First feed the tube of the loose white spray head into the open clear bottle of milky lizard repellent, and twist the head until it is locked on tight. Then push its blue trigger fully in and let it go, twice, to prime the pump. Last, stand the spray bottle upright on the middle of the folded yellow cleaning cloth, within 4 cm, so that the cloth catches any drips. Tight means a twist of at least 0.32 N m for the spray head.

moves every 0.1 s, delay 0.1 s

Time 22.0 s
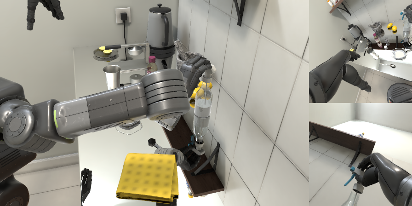C534 R538610469572500569492401508015t515531624i522561626m505561625r488559622l472557609e501581378 L414568464500600500449500414096t515512623i521394624m504394625r487393622l472396602e335538483

hold
R498499500501500500500
R498500501502500501500
R498500501502500501500
Rr501491496
R498499500
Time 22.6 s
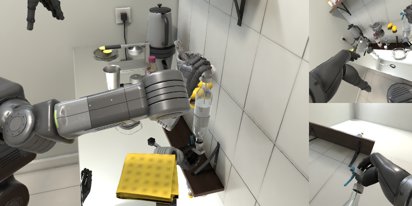C534 R537610470573499569493400506015t515531624i522561626m505561625r488559622l472557609e501582379 L414568464500600500449500414096t515512623i521394624m504394625r487393622l472396602e335538483

hold
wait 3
R498499500501500500500
R498500500
hold
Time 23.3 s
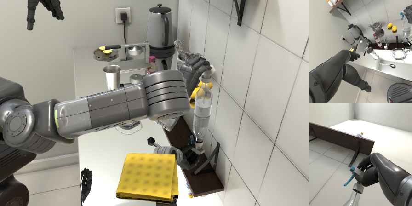C534 R537610470572499569493400505015t515531624i522561626m505561625r488559622l472557609e501582379 L414568464500600500448500414096t515512623i521394624m504394625r487393622l472396602e335538483

R499501500
R499502500
R498503500
R498503500
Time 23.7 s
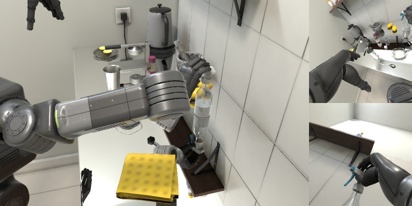C534 R537612470573499569493400505015t515531624i522561626m505561625r488559622l472557609e501583380 L414568464500600500448500414096t515512623i521394624m504394625r487393622l472396602e335538483

R499504500
R499504500
R499503500
R498501500
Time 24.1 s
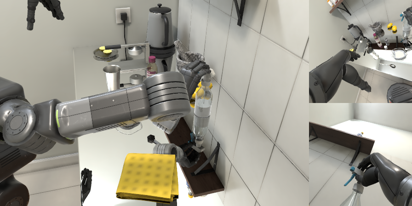C534 R537614470572499569493400505015t515531624i522561626m505561625r488559622l472557609e502584380 L414568464500600500448500414096t515512623i521394624m504394625r487393622l472396602e335538483

Rt500536484
R499499500
hold
hold
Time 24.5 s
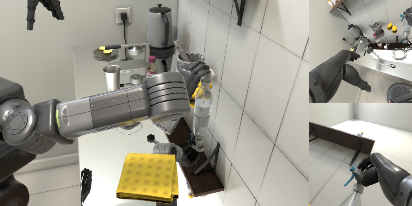C534 R537614470572498569493400505015t515530624i522561626m505561625r488559622l472557609e502584381 L414568464500600500449500414096t515512623i521394624m504394625r487393622l472396602e335538483

hold
Rt499519494i499488496m500496499r500495498
Rt500499500i500499500m500499500r500499500
Ri500501500m500501500r500501500l500501500
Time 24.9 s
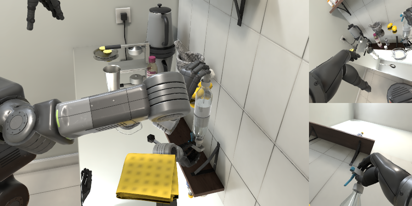C534 R537614470572498569493400505016t515530624i522561626m504561626r487560622l472557609e502584381 L414568464500600500449500414096t515512623i521394624m504394625r487393622l472396602e335538483

Rt500499500i500502500m500502500r500502500l500502500
Rt500499500i500502500m500503500r500502500l500503500
Rt500498500i500502500m500503500r500503500l500504500
Rt500493500i500509499m500508500r500510499l501509500
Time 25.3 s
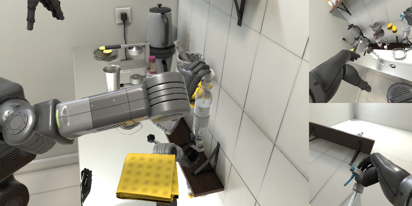C534 R537614470573499569493400505021t515527624i522564626m504564626r487562622l472560609e502584381 L414568464500600500448500414096t515512623i521394624m504394625r487393622l472396602e335538483

Rt500494500l500511500
Rt500496500i499506500l500509500
Ri499501500l500507500
Rt500501500
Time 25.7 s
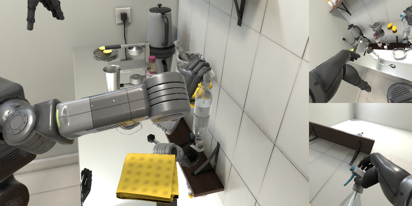C534 R537614470573499569493400505034t515522624i521572626m504571626r487572621l472571609e502584381 L414568464500600500448500414096t515512623i521394624m504394625r487393622l472396602e335538483

hold
R496499499
R493499495e499497500
R489499490500501500500t500495500i500505500m500505500r500505500l500505500e499497494
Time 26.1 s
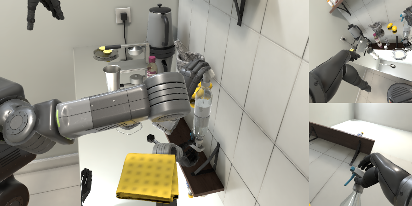C534 R536614469573499569493400505033t515523624i521571626m504571626r487572621l472573609e502584380 L414568464500600500448500414096t515512623i521394624m504394625r487393622l472396602e335538483

R484499486500501501500t500489500i500510500m500511500r500510500l501509500e499498489
R482500486501503506500t500484500i500515500m500515500r500514500l500515500
R484500489503507513500t500482500i500517500m500517500r500517500l500516498
R487501494504510521500t500482500i500518500m500518500r500518500l500516496
